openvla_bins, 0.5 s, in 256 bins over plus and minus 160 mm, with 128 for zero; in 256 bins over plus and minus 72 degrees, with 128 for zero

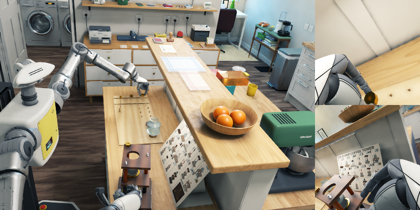R -122 316 1022, -32 -1 95, 95 -9 31, 19, tips 16 33 134, 25 69 135, 6 68 135, -11 69 131. L -107 -80 2017, -8 86 51, -88 18 -44, 9, tips 16 -32 134, 17 -68 136, 7 -48 68, -11 -46 61. Base. Camera 1888, 8 -86 -50

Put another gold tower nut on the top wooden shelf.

128 128 128 128 128 128 47 128 128 128 128 128 128 128 128 128 128 128 128 138 150 35 127 137 133 0 128 128 128 128 128 128 128 128 128 128 128 128 128 128 128
